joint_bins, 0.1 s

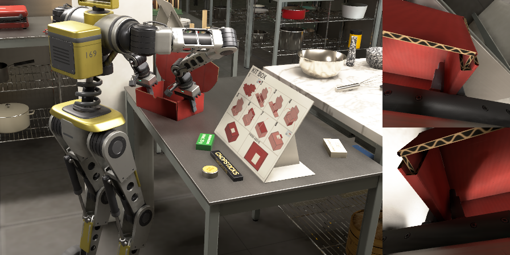R joints 86 27 -123 109 -130 60 -80, 429 -101 832, 36 1 -93, 2 100 1, 15. L joints 83 37 -121 112 -134 60 -87, 419 142 824, 35 0 -94, 1 100 0, 9. Torso joints 453. Base. Camera -1050 -1400 1583, 69 61 -39, 67 -74 2

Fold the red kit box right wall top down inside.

127 127 128 127 127 129 129 18 128 128 128 128 128 128 128 10 128 128 128 128
